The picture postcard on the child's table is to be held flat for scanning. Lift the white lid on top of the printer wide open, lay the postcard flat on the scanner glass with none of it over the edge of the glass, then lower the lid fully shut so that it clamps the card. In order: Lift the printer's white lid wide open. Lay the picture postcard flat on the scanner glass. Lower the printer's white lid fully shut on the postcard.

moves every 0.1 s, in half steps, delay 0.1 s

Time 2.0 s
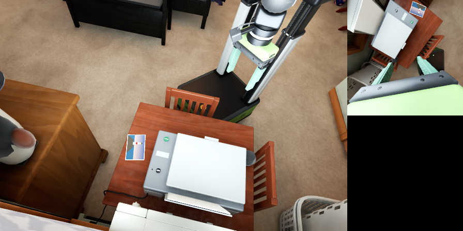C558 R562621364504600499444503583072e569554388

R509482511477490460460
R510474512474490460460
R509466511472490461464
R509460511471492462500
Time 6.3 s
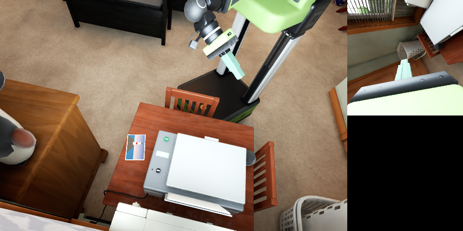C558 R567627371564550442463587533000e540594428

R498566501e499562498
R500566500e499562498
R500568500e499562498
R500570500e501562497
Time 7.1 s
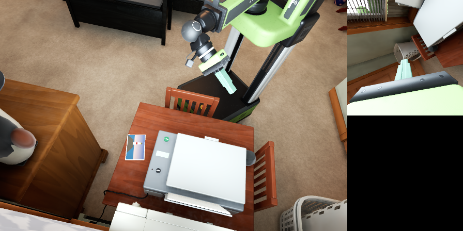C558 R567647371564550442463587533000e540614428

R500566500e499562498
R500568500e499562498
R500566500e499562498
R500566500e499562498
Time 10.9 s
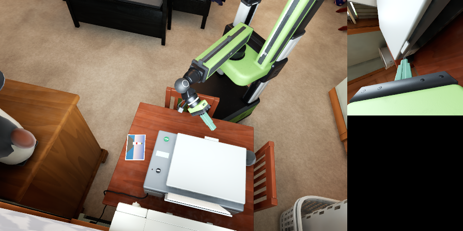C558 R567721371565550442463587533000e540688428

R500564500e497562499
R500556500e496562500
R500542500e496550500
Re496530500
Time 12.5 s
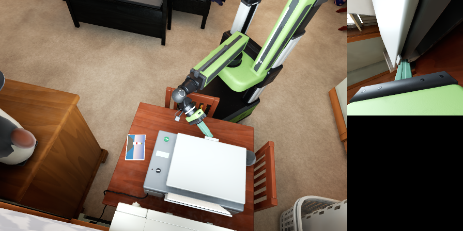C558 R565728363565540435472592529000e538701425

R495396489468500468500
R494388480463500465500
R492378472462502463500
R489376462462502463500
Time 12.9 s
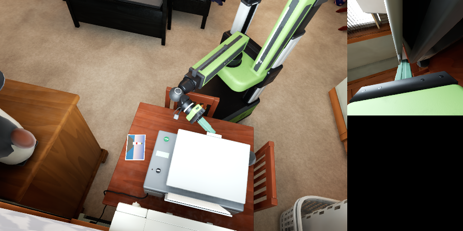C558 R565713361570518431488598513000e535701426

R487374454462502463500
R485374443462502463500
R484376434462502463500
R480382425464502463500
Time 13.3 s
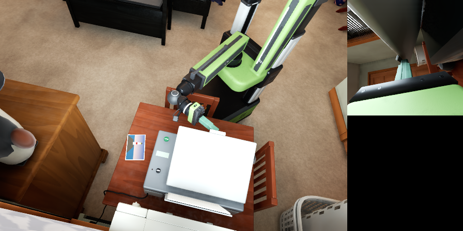C558 R563695354570491430506600494000e533701421

R480386418464502463500
R477394410467502467500
R478402403468502468500
R478412395470502469500
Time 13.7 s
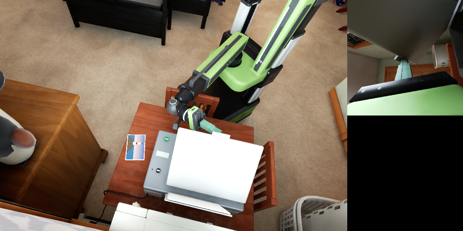C558 R561678342567466434524594476000e531701408

R479420394473502472500
R479436402478502476500
R482450414483502480500
R486462430487500484500
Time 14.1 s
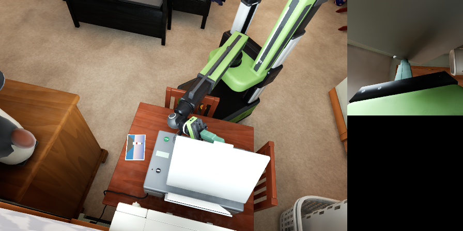C558 R557667326561449439536586463000e530701390

R489472443491500489500
R492482462
hold
R499496491499502498500
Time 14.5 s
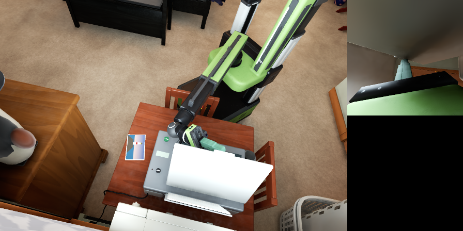C558 R556663318558442442541582459000e530701379

hold
hold
hold
R491506520501500502540
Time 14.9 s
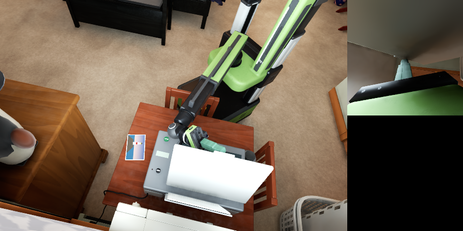C558 R556662318557442442541581459000e530701378

R482512542505500504540
R471520576507500507540
R460528600509500511540
R439540608514504515540
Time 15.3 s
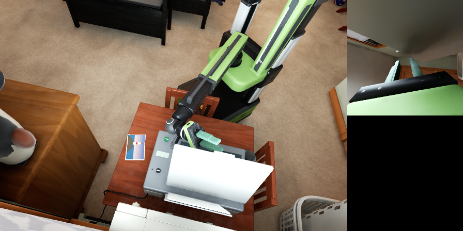C558 R553664324558444441539583460039e528701383

R421552603516508518538
R401562583521512522500
R387572561524514523500
R378578543525516524500
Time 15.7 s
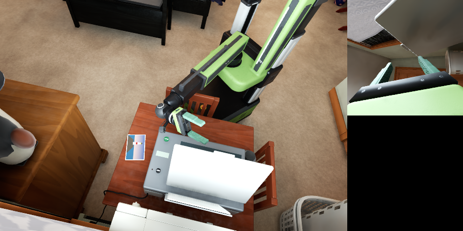C558 R541672340560456433529590467084e518701401

R374580534527518523500
R372582530527518523500
R372582530529516522500
R372584530529516522500
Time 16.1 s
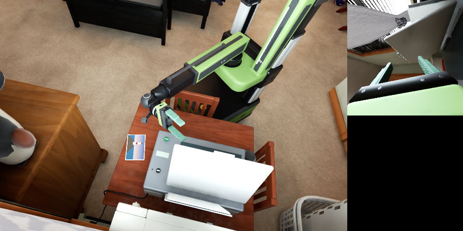C558 R521684345558474423515596478084e503701412

R373586532530514521500
R373586532530514521500
R373586532532514520500
R373586532531512518500
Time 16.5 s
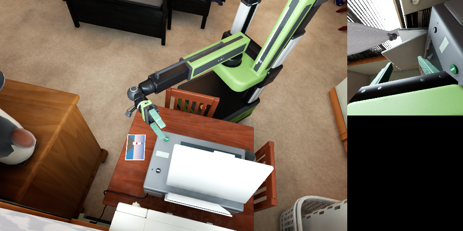C558 R501696350554493416503600493084e487701420

R375588531532512517500
R379592530535510518500
R389600527538510518500
R408608519544508519500
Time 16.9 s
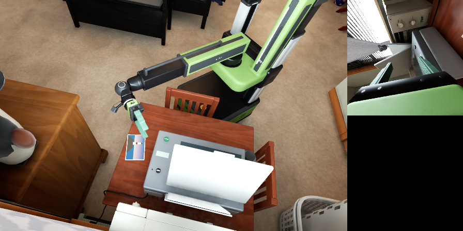C558 R482710355549513414493599511084e473701425

R430612510546506520500
R455614500547504522500
R475614495547502522500
R492612488547502525500
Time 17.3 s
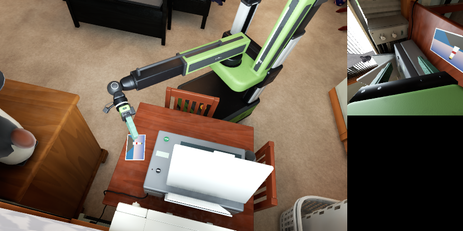C558 R471726356544537418484593534084e464701425

R501606487545500526500
R507594486542500525500
R506580487536500522500
R503554491524498515500
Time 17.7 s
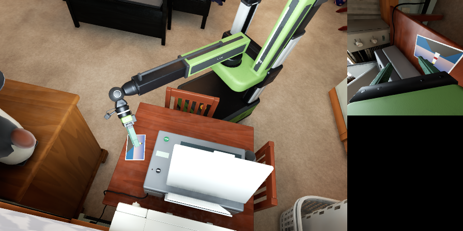C558 R471742354537561430473579554084e467701416

hold
R500514500505500504500
R502506499
hold
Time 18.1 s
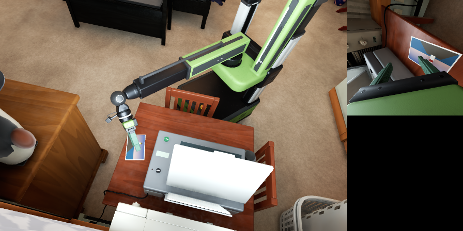C558 R472747354534568435468573560084e469701411

hold
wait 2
R502512499507500503500
R504524495514500507500
R506534491520500509500
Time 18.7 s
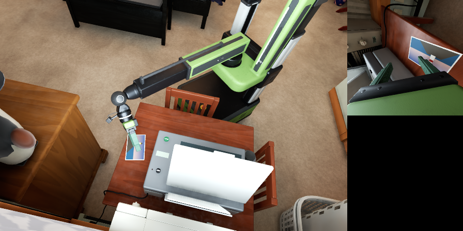C558 R472748353534568435468573561084e470702411

R506536491521500510500
R505532492520500509500
R504526495517500508500
R502522496515500509500
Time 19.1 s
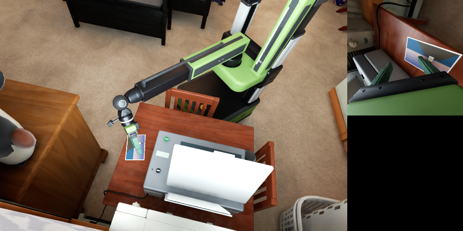C558 R473753352530576443465565568084e472702405

R500518500513500509500
R498512511
R495508525
R492506539503500501500
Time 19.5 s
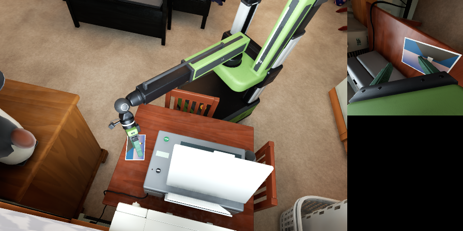C558 R473756352527581448462558572084e474701402

R488504548
R488504551
R485504555
R486504552
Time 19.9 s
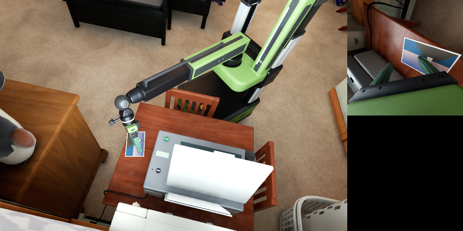C558 R472756358527581449462558572082e474701407

R488502548500500500500
R489490538494500494500
R491474530485500491500
R485456529475500483500
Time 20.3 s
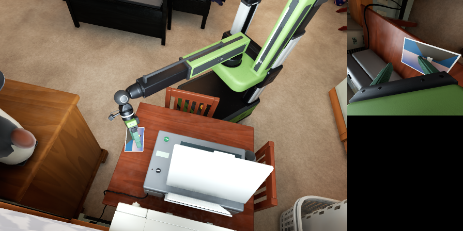C558 R470756365527581448462559572083e473702414

R480438535468502480500
R463428553465504475500
R452418569464504473500
R443412582461504473500
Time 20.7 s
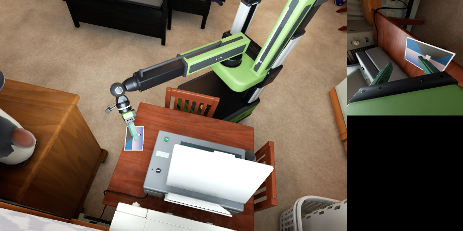C558 R467748370534570437469572562084e466702425

R439406587458502475500
R436402589457502478500
R436400589455500479500
R438402585458498482500
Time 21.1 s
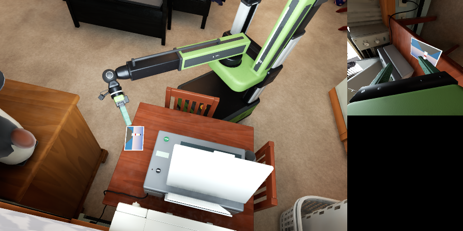C558 R458735383541550423481587546084e454701444

R444408579460498486500
R456424564466498488500
R467442548474498493500
R481464529
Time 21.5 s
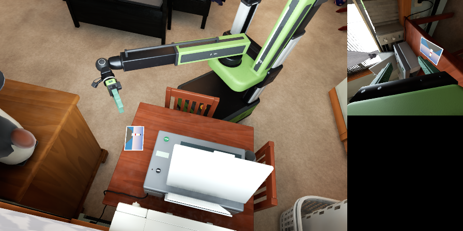C558 R450721395544529415488596527084e444701459

hold
R496492505496500498500
hold
R500498500
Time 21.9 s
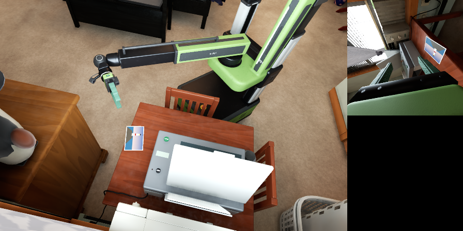C558 R447716399545523414489597520084e441701463

hold
R500500500
R500508500e500508500
R500518500e500520500
R500534500e500536500
R500550500e500548500
